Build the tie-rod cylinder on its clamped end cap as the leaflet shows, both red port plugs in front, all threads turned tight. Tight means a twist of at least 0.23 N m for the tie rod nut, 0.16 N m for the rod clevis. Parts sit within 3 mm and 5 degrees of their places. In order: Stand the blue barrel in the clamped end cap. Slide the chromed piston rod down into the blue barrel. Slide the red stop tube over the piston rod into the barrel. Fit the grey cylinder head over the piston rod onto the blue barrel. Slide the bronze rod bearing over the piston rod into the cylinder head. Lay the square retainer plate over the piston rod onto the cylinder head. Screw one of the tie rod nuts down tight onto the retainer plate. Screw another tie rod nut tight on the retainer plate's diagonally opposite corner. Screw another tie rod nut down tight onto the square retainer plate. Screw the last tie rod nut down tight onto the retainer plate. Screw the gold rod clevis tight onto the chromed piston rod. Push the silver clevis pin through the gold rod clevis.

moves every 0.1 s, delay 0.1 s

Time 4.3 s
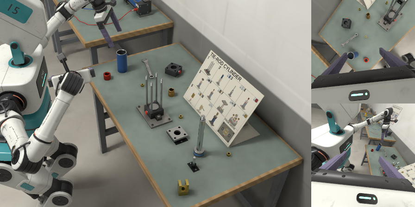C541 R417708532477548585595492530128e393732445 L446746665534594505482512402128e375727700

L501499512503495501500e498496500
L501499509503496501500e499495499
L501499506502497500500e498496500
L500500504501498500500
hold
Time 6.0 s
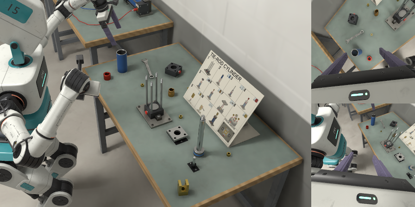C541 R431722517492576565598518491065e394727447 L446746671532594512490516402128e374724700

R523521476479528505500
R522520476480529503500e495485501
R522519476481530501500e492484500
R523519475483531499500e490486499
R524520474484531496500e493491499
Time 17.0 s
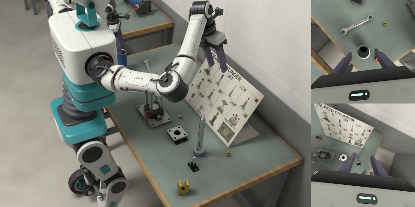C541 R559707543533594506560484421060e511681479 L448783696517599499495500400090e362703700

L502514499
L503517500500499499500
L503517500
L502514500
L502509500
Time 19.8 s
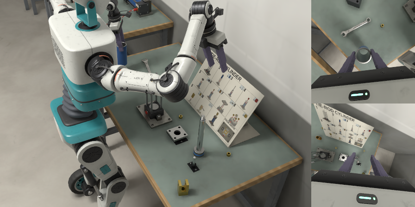C541 R559707543533594506560483421060e512681479 L450776693516599499491500400059e365703701

Re500501500 L515458469501511500500e524493509
L517461465501512500500
L518464463500512500500
L518468460499513500500
L519469460500514500500
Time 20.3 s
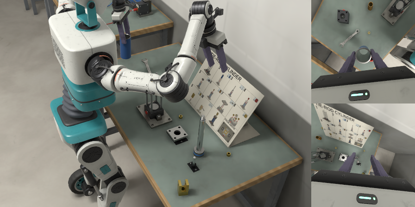C541 R559707543533594506560483421060e512681479 L459755676514599496470500405059e380699706

L519471458500514500500
L520473457500514500500e546480499
L521475457500514499500e547479494
L521476456500515499500e549481490
L520477455499515500500e548481486
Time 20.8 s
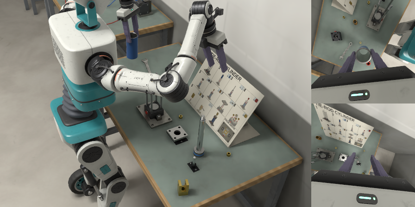C541 R560707543534594506560483421060e512681479 L469741654512599492446500416059e405690706

L520478455499514500500e546481482
L520480455499513499500e544483479
L521480455499513498500e542485476
L521481455499513499500e541485472
L521482454500512499500e539486469
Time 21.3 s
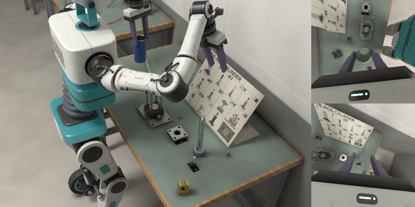C541 R560707543534594506560483421060e512681479 L481730629510599488426500433059e431681696

L522484454499511499500e536486466
L521486454499510499500
L519490458499508499500
L517493463499506499500
L513499473499504499500
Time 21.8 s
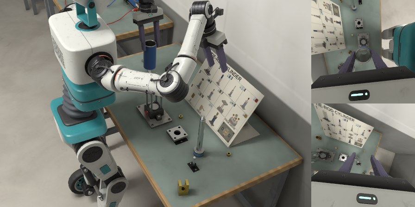C541 R560707543533594506560483421060e512681479 L493724604508599486414499450059e451674677

L508504483500502499500
L504509493500501499500
L501509498
L499505501
hold
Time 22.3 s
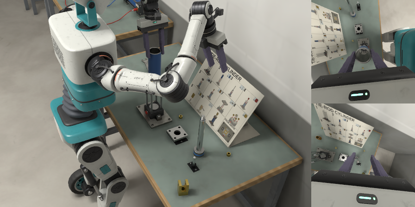C541 R560707543533594506560484422060e512681479 L497728595508598485411500454059e457675671

hold
hold
hold
L500498500
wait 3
L499502500
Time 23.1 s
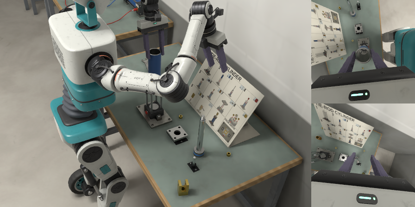C541 R560707543533594506560484421060e512681479 L497728596508598485411500453059e457676671

L498507500499501500500
L498509501
L499510501
L500516500
L500522500
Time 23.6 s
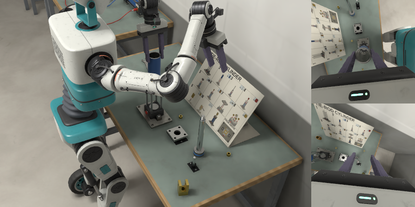C541 R560707543533594506560484421060e512681479 L497734596508598484411500454059e457679673

L499526500
L499527500
L499527500
L500527500
L500528500
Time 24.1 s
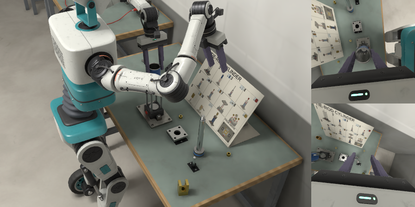C541 R560707543533594506560484421060e512681479 L497750596508598484411500454059e458686674

L499528500e502511500
L499527500
L499526500
L499527500
L499527501
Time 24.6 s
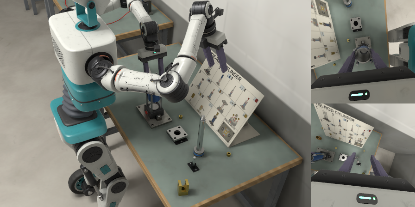C541 R560707543533594506560484421060e512681479 L497767596508598484411500454059e460694675

L500522500
L500516500
L499510500
L499506501
L499504500
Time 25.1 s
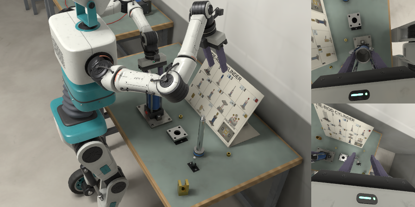C541 R560707543533594506560484421060e512681479 L497778596508598484411500454059e460701674

L500504500
hold
hold
hold
L500498500
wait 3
L500497500
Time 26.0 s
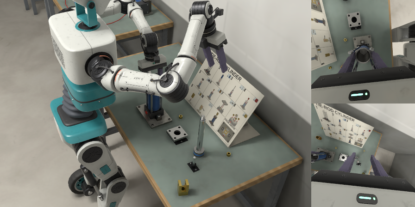C541 R560707543533594506560484421060e512681479 L497780596508598484411500454059e460702674

hold
hold
hold
L500500500500500500517
hold
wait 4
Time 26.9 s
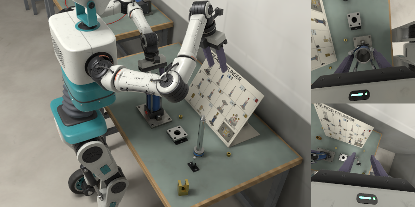C541 R559707543533594506560484421060e512681479 L497780596508598484411500454076e460702674

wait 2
R496508498501504500500 L499492500
R491518496501509501500 L499482500
R486528494503517501500 L500472499
R484535493505525502500 L500467500
R483538493507530502500 L500464500
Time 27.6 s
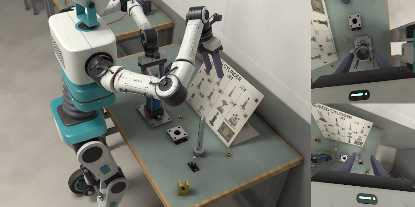C541 R556714541534594503548486413060e510684476 L497773596508598484411500454076e460698675

R484537493507533501500 L500465500500500500484
R485536493506534501500 L500472500
R485536493506534500500 L499479503501499500500
R487537492504533500500 L498483513501496500500
R488538491502532499500e501505500 L496486525501494499500
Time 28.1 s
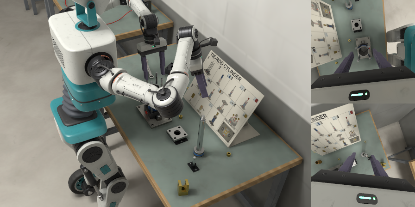C541 R547734537532595495489498401060e508691471 L496756596509598484411500454069e459690675

R491537492500527499500 L494489538502490497500
R495533493500521499500 L492491547504486494500
R499526494500512500500 L492493552504483492500
R502517496500505500500 L493493553504481491500
L492494554503480492500e458494527
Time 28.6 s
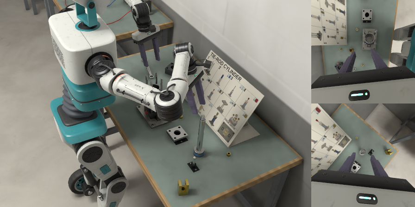C541 R544753533528594483448500415060e509695472 L493750617520598492424510436060e444686689

R501502500 L492495554502479492500
L491496554501478494500
L490496553500477496500
L490497553499477499500
L489498553499477501500
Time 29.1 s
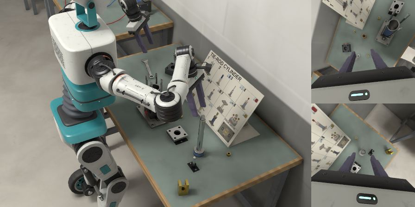C541 R544755533528594482446500416060e509696471 L488747647534594505458520411060e420686703

L488498553499477502500e467504508
L488498553499477502500e469503506
L488498553499479502500e472505504
L488498553500480501500e473506503
L488498553501481500500
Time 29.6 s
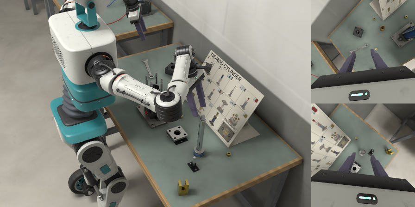C541 R544755533528594482447500416060e509696471 L481746676527595515498516401060e401690707

L489498552501484498500
L491498546501487498500
L492499539501490498500
L495500529501494498500
L496500519501497499500
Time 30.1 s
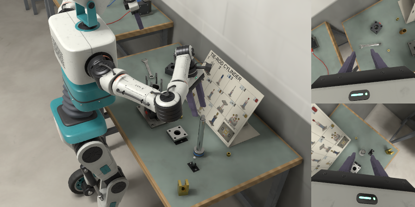C541 R544755533528594482447500416060e509696471 L475745702524594522526516405060e388694707

L498499509501498499500
hold
hold
hold
hold
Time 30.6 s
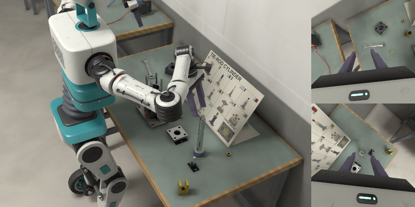C541 R544755533528594482446500416060e509696471 L474745707525594524530516406060e386695707

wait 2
R502508499
R505517497500500499500
R506522496
R506523496
R507522496
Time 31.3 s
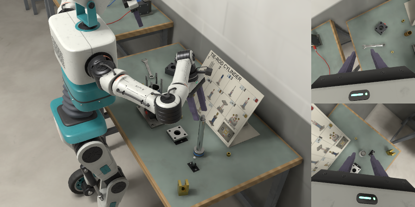C541 R546761532529594482447500416060e509698471 L474745707525594524530516406060e386695707

R507521496
R505517496
R503512497500500500500
R502506499
hold
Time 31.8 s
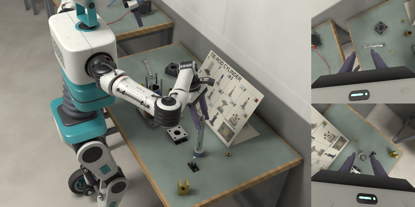C541 R549771530529594482446500416060e508700470 L474745707525594524530516406060e386695707

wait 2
R500500500500500500460
R500500500500500500460
R500500500500500500460
hold
R500500500500500500460
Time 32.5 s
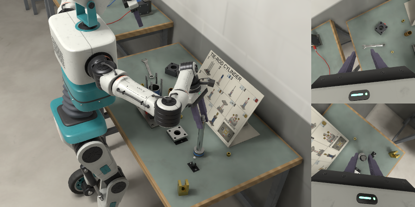C541 R549772530529594482446500416028e508701470 L474745707525594524530516406060e386695707

hold
hold
hold
R500491500
R500482501
R501471507500496501500e502489503
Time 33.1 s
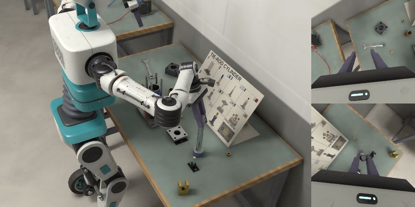C541 R549771529527594482446499416024e508700470 L475745707524594524530517406060e386695707

R499462515499490502500 L499500501
R495457523499483504500
R494456529499477505500
R492456532499472507500
R490457534499468507500
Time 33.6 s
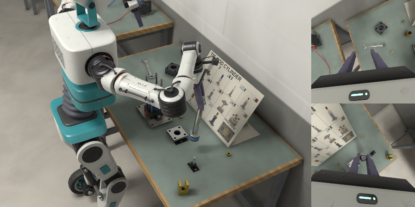C541 R547751540522597487474493404024e512694475 L475745707524594524530517406060e386695707

R488460533501466507500e508482517
R487462532501465507500e507483516
R485464530501465506500e507485517
R484466530502465505500e506487516
R483468529503465505500e505488515
